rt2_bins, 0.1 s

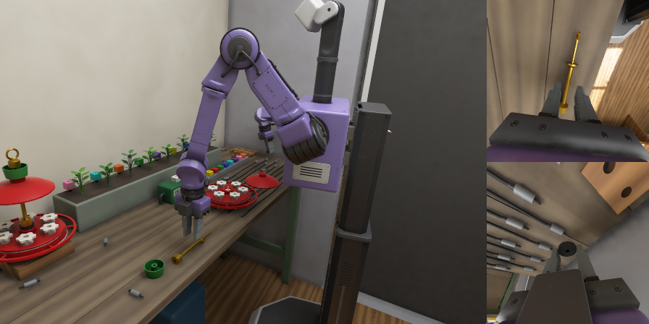R 327 -608 859, -25 -18 -95, 55 -83 1, 32. L 354 331 861, 0 0 -100, -98 20 0, 28. Base. Camera -5 1071 1381, 26 -91 -33, -95 -30 5

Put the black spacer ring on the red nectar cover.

0 125 147 129 128 128 128 255 128 128 128 128 128 128 180 128 128 128
